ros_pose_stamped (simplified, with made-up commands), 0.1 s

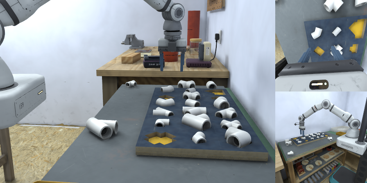R 627 383 147, 0 8 -100, 99 -11 -1, 70. Base. Camera 516 -832 349, -2 97 -24, 100 2 -1
pose: {position: {x: 0.6274, y: 0.3829, z: 0.1472}, orientation: {x: -0.745, y: -0.666, z: -0.027, w: 0.030}}
gripper: {position: 0.0697}
base: {forward: 0.0000, left: 0.0000, turn_left: 0.000}

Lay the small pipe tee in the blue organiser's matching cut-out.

pose: {position: {x: 0.5906, y: 0.4342, z: 0.1406}, orientation: {x: -0.653, y: -0.754, z: -0.047, w: 0.059}}
base: {forward: -0.0002, left: 0.0000, turn_left: 0.000}
